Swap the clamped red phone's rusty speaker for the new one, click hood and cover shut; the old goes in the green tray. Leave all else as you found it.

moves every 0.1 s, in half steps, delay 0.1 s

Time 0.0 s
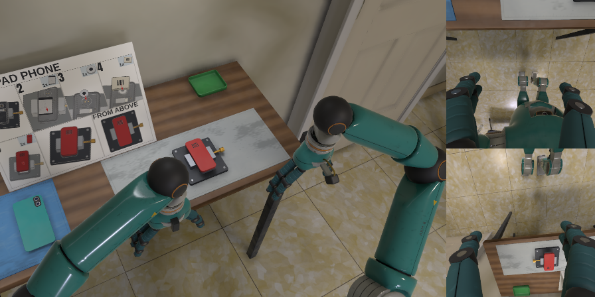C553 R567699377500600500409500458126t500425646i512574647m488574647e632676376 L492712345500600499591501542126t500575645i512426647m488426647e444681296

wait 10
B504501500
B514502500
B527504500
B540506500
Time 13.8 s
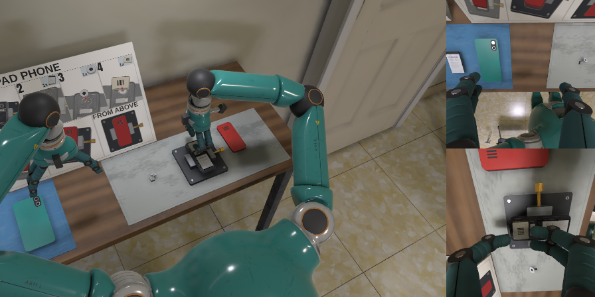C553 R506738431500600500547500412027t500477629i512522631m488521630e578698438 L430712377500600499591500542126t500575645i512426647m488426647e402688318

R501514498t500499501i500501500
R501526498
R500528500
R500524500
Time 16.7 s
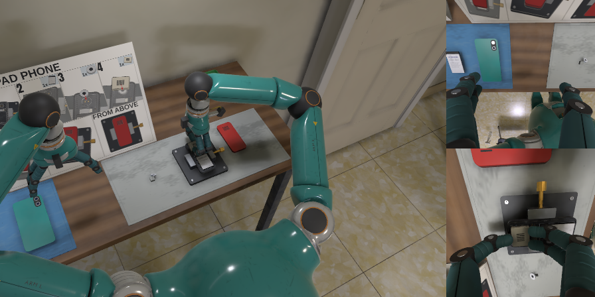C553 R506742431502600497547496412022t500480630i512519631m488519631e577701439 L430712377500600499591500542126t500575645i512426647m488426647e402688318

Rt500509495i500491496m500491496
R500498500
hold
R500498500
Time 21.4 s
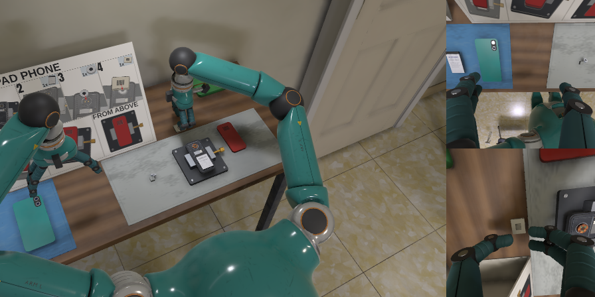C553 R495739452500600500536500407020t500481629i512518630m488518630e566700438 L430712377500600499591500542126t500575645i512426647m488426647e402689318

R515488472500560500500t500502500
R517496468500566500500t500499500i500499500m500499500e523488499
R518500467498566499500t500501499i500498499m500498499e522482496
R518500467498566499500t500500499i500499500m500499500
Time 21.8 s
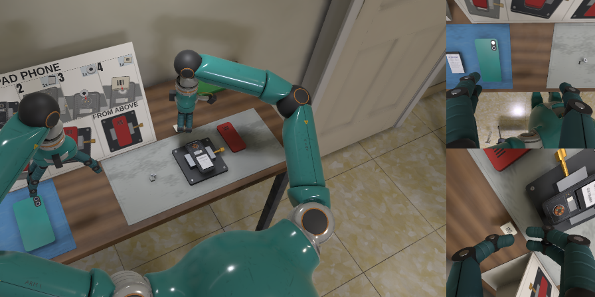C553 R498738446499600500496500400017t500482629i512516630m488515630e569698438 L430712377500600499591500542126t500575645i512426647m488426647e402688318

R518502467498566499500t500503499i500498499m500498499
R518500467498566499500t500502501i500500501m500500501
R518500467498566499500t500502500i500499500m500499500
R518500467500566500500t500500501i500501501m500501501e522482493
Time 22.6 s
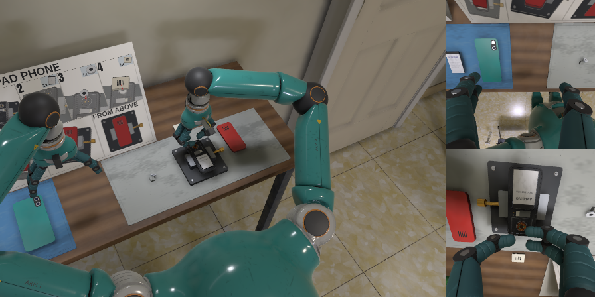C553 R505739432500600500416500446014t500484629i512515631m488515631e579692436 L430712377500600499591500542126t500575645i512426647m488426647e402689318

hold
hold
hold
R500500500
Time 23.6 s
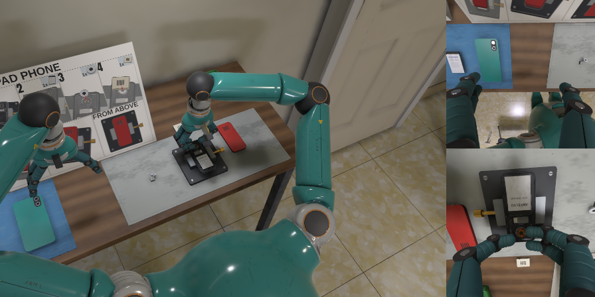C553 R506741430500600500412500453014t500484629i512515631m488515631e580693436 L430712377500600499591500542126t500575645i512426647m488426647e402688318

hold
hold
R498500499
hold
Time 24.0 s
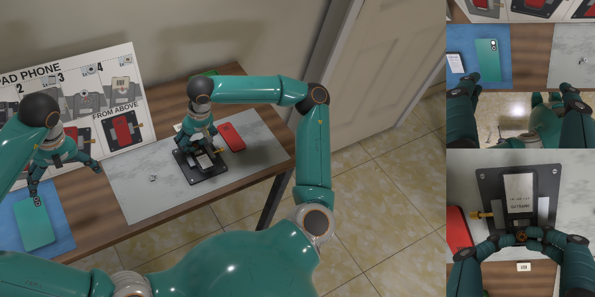C553 R506743431500600500412500453014t500484630i512515631m488515631e580694437 L430712377500600499591500542126t500575645i512426647m488426647e402688318

R500500500
hold
Rt500505500i500495500m500495500
hold
Rt500505500i500495500m500495500
Rt500504500i500495500m500495500
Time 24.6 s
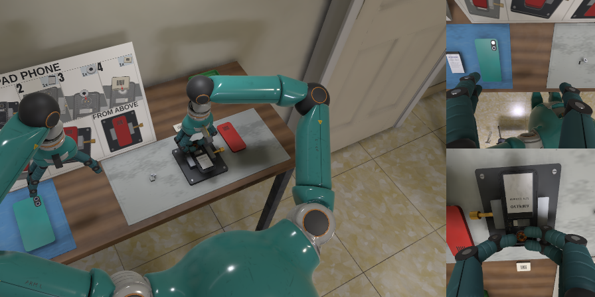C553 R506743430500600500412500453007t500488630i512511631m488511631e580694437 L430712377500600499591500542126t500575645i512426647m488426647e402688318

Rt500499499i500499499m500499499
Rt500501498i500498498m500498498
Rt500502497i500497497m500497497
Rt500504498i500497499m500497499
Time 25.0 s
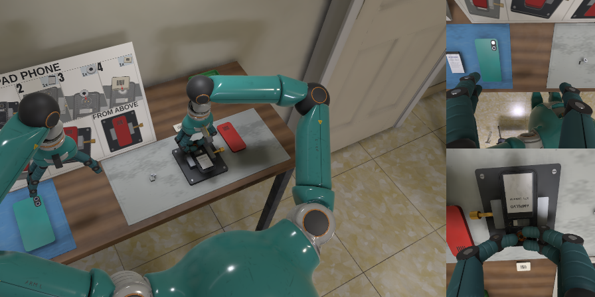C553 R506743430500600500412500453006t500487630i512510631m488510631e580694437 L430712377500600499591500542126t500575645i512426647m488426647e402688318

Ri500498499
hold
R500498500
Ri500497499m500497498
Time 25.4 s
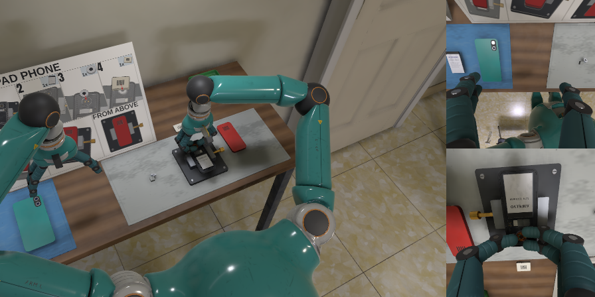C553 R506743430500600500412500453006t500487630i512510631m488511631e580694437 L430712377500600499591500542126t500575645i512426647m488426647e402688318

R500496500
R500494500
R499486502
R500476504
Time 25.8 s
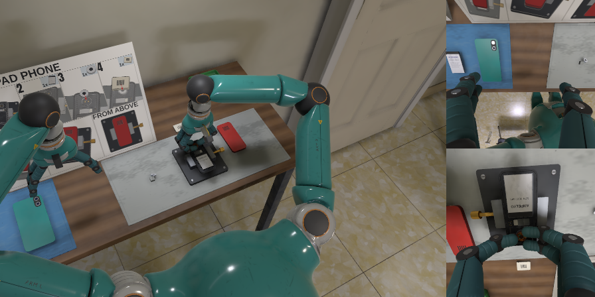C553 R506742430500600500412500453006t500487630i512510631m488511631e580693436 L430712377500600499591500542126t500575645i512426647m488426647e402688318

R504476522
R507484554504498502500
R510494583505498503500e512506502
R513498598507500504500e512506502
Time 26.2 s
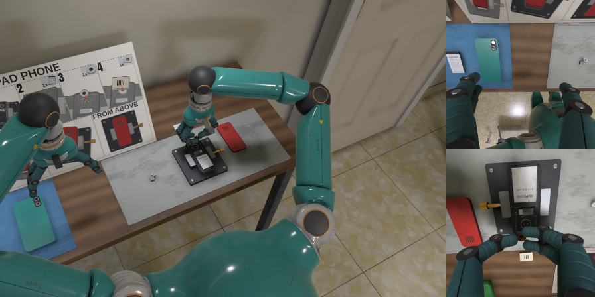C553 R507738436499600501412500453006t500487630i512510631m488510631e581693436 L430712377500600499591500542126t500575645i512426647m488426647e402688318

R514498605507500504500e509512505
R514500605507500504500e503516506
R514502605507500504500e494512506
R514500605507500504500e488510505
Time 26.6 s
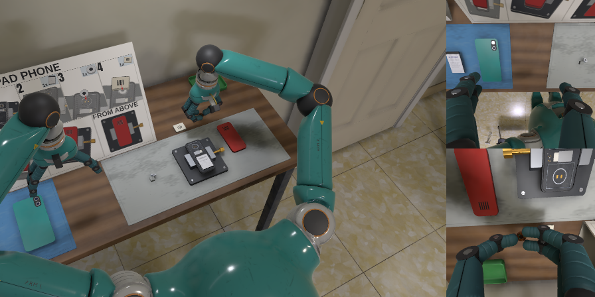C553 R510738458497600505412499452006t500487630i512510631m488510631e582695437 L430712377500600499591500542126t500575645i512426647m488426647e402688318

R514500605508500502500e482510504
R514500605510500503500e472508505
R510500603509498505500
R511500601507498504500
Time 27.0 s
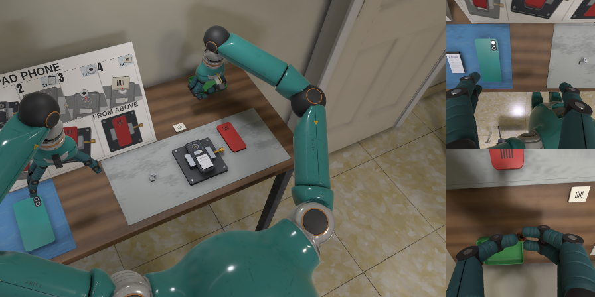C553 R513738481495599509412500452006t500487630i512510631m488510631e578698438 L430712377500600499591501542126t500575645i512426647m488426647e402688318

R510508583506500501500
R506520553506500501500
R501522528
hold
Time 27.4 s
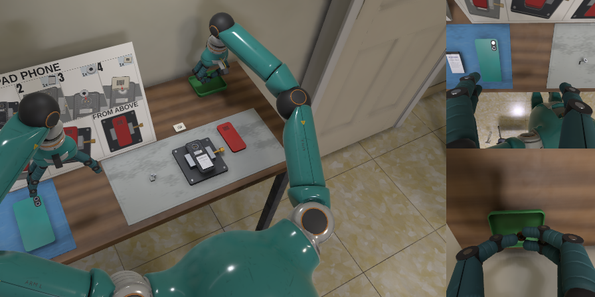C553 R515740499493599513412500452006t500487630i512510631m488510631e570701439 L430712377500600499591501542126t500575645i512426647m488426647e402688318

R499502502
hold
hold
hold
R501518498500502500500
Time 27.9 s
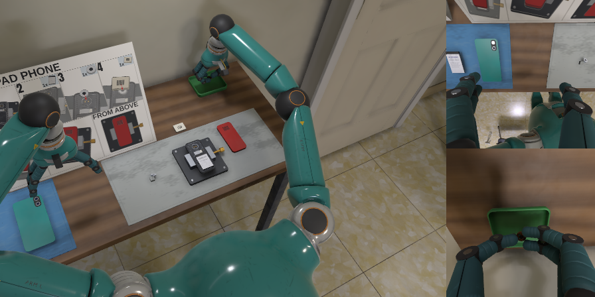C553 R515742500493599514412500452006t500487630i512510631m488510631e569702439 L430712377500600499591500542126t500575645i512426647m488426647e402688318

R503538499
R503542499499502502500
R503534499
R501520498
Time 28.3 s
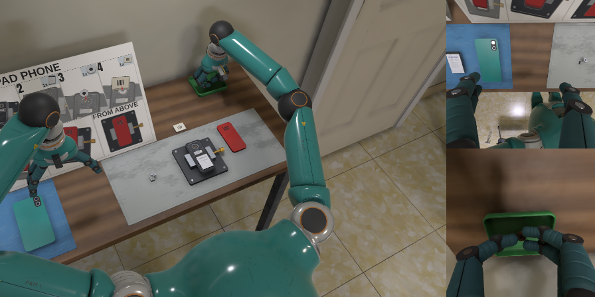C553 R516748500493599514412500453006t500487630i512510631m488510631e572705440 L430712377500600499591500542126t500575645i512426647m488426647e402688318

hold
hold
hold
Rt500502499i500499499m500498499
R502498501t500501500i500499500m500499500
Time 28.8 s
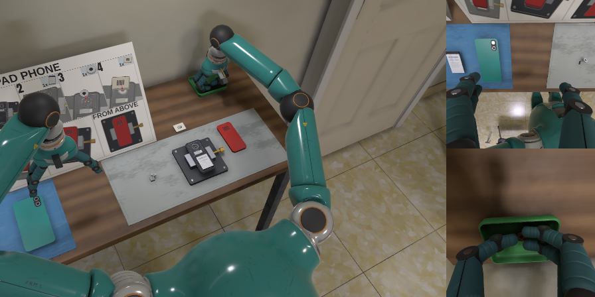C553 R516750500492599514412500453006t500487630i512510631m488510631e574706441 L430712377500600499591500542126t500575645i512426647m488426647e402688318

Rt500498500i500502500m500502500
R500498500t500497500i500503500m500503500
Rt500495500i500505500m500505500
Rt500492500i500510500m500510500
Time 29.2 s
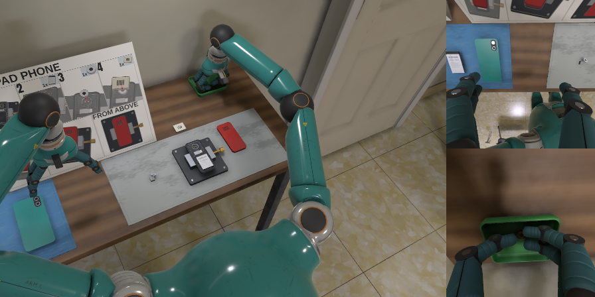C553 R516750500492599514412500453010t500485630i512512631m488512631e574706441 L430712377500600499591500542126t500575645i512426647m488426647e402688318

Rm500508500
hold
hold
hold
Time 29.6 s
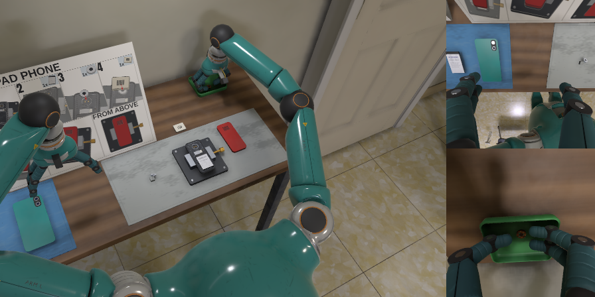C553 R516750500492599514412500453025t500478630i512521631m488521631e574706441 L430712377500600499591500542126t500575645i512426647m488426647e402688318

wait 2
R500494500
R500480500
R503460495e495474493
R509442484498500499500
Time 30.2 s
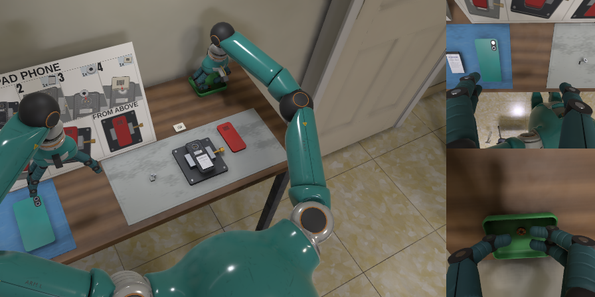C553 R516746499492599513412500453026t500478630i512521631m488521631e573703440 L430712377500600499591501542126t500575645i512426647m488426647e402689318

R522446459496500498500
R539472428493500496500
R551494409492500494500
R555500402491500495500e591490488
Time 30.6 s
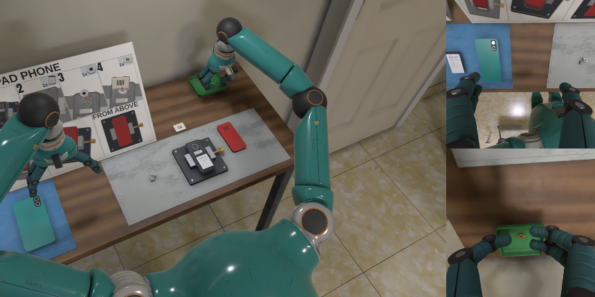C553 R522738488494599510412500453026t500478630i512521631m488521631e581699439 L430712377500600499591500542126t500575645i512426647m488426647e402689318

R551502400489500494500e582492483
R550502399488500493500e569492481
R534502398488502496500
R511500395488506496500
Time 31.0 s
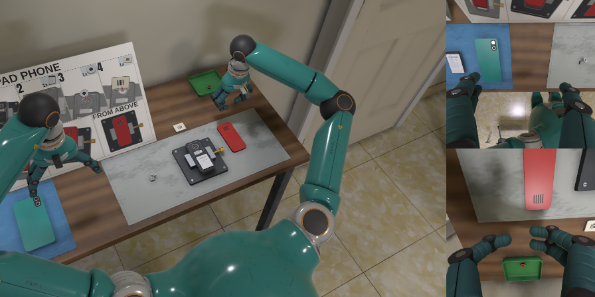C553 R533738467498600504412500453026t500478630i512521631m488521631e599698435 L430712377500600499591500542126t500575645i512426647m488426647e402688318

R481500397491510495500
R451502405495514497500
R429502416496518498500e450476505
R419500427498520499500
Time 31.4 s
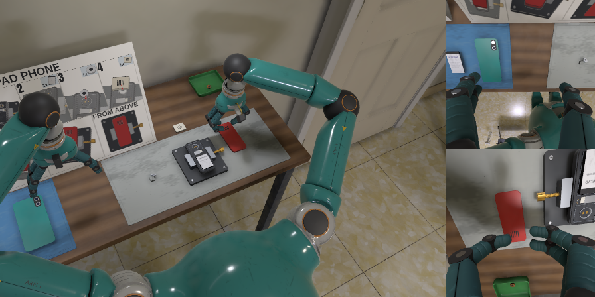C553 R527738446500600501408500461026t500478630i512521631m488521631e601696434 L430712377500600499591500542126t500575645i512426647m488426647e402688318

R415500429499518502500
R414500431497518501500
R414500431498518499500
R414500431500518500500e414478490
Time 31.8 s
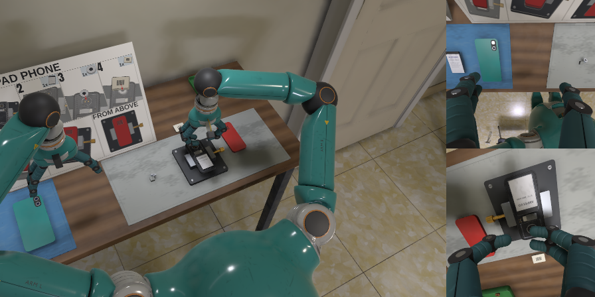C553 R508738430500600500403500474026t500478630i512521631m488521631e584691435 L430712377500600499591501542126t500575645i512426647m488426647e402688318

R414500431499518502500e414476483
R414500431499518502500e412480478
R415502434500518500500e410484472
R419502436500516500500e412488469
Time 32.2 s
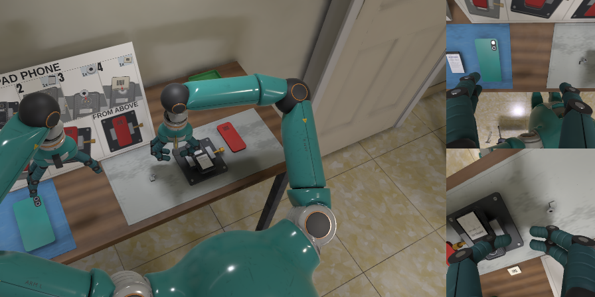C553 R489738415500600500401500488026t500478630i512521631m488521631e565686432 L430712377500600499591501542126t500575645i512426647m488426647e402688318

R435510447499514502500e432496475
R461528468e461506488
R483532489e482512499
R495518497
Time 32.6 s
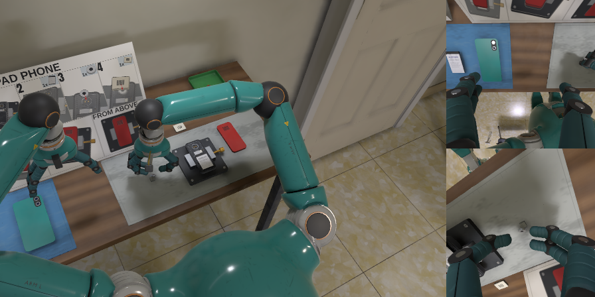C553 R477742406500600500400500496026t500478630i512521631m488521631e550685426 L430712377500600499591501542126t500575645i512426647m488426647e402688318

hold
R500500500500502500500
hold
R500500500500500500500
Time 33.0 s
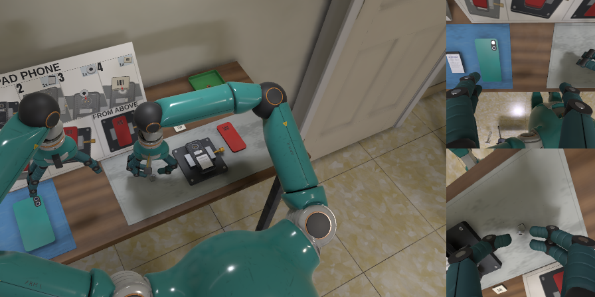C553 R477743405500600500400500497026t500478630i512521631m488521631e549686427 L430712377500600499591500542126t500575645i512426647m488426647e402688318

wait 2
R485506494
R470512488
R472518489
R486520497
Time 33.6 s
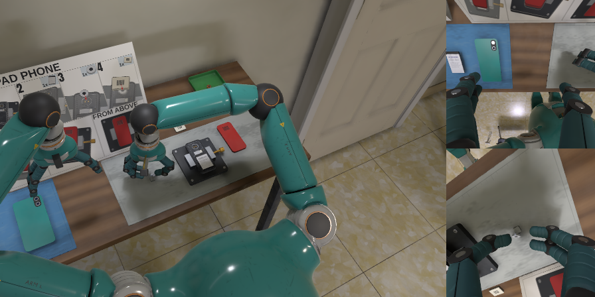C553 R474745404500600500400500496026t500478630i512521631m488521631e546687426 L430712377500600499591501542126t500575645i512426647m488426647e402688318

R496518503
R500512504
R499508506
R499506506
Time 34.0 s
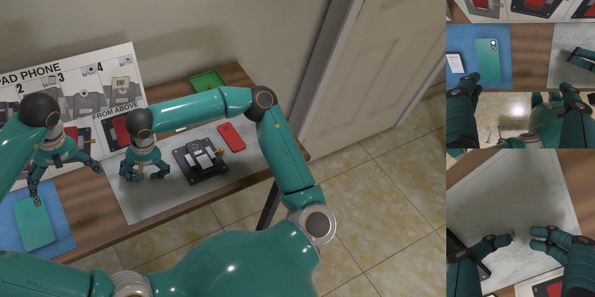C553 R472748404500600500400500496026t500478630i512521631m488521631e544689426 L430712377500600499591501542126t500575645i512426647m488426647e402688318

R501504507
R500502509
R500500509
R501500507
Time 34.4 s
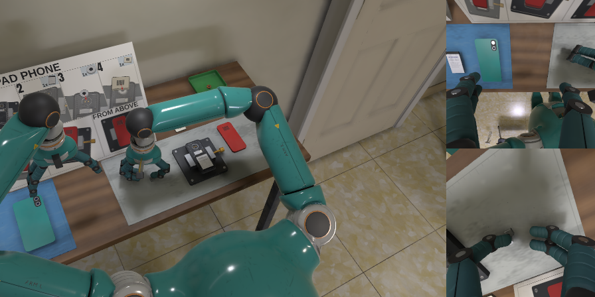C553 R472749406500600500400500496026t500478630i512521631m488521631e544690426 L430712377500600499591500542126t500575645i512426647m488426647e402688318

R504498509
R509498512
R516496513
R520494513
